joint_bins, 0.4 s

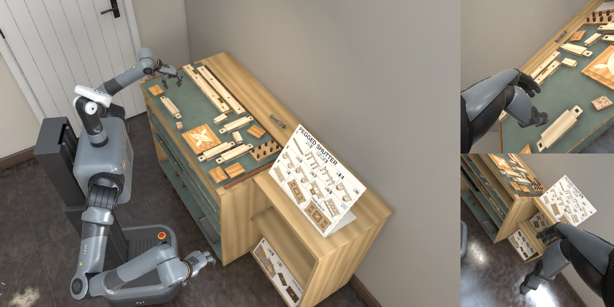R joints -21 56 47 125 97 -94 -34, 372 -450 1006, 1 -1 -100, 70 72 0, 96, tips 17 -13 122, 29 106 123, 6 107 125, -18 107 121. L joints -43 51 63 132 73 -82 12, 312 565 1036, 0 0 -100, -96 -28 0, 48, tips 17 -16 124, 27 -80 125, 6 -80 124, -13 -40 66. Torso joints 627. Base. Camera 435 -1007 2294, 8 64 -76, 99 -12 0

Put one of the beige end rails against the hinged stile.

128 128 128 128 128 128 128 255 128 128 128 128 128 128 128 128 128 128 128 128 117 97 92 125 84 162 131 142 127 135 129 128 124 129 128 124 129 128 127 129 128 128 128 128
